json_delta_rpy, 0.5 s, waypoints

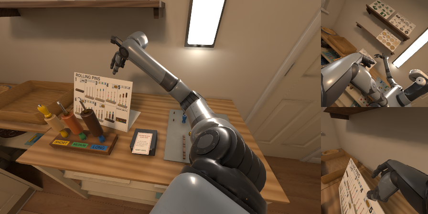R 700 -369 321, 32 47 -82, 87 -48 7, 24, tips 17 18 124, 26 74 125, 6 44 75, -13 41 66. L 169 295 547, -27 -93 -24, -96 28 -1, 96, tips 17 13 122, 29 -106 123, 6 -107 125, -18 -107 121. Base. Head -49 40. Camera 105 -65 569, 50 -58 -64, -76 -65 0

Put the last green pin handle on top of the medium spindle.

{"right": {"position": {"x": -100.0, "y": -136.8, "z": -13.4}, "rotation": {"roll": 1.0, "pitch": -2.6, "yaw": 1.2}, "thumb": {"thumb_x": 0.1, "thumb_y": 0.0, "thumb_z": 0.0}, "index": {"index_x": 0.2, "index_y": 0.0, "index_z": 0.0}, "middle": {"middle_x": 0.0, "middle_y": -0.1, "middle_z": -0.5}, "ring": {"ring_x": -0.2, "ring_y": -0.1, "ring_z": -0.3}}, "left": {"position": {"x": 0.0, "y": 0.1, "z": 0.0}, "thumb": {"thumb_x": 0.0, "thumb_y": -0.1, "thumb_z": 0.0}}, "base": {"forward": 0.0, "left": -0.1, "turn_left": 0.0}, "head": {"pan": -0.1, "tilt": 0.0}}
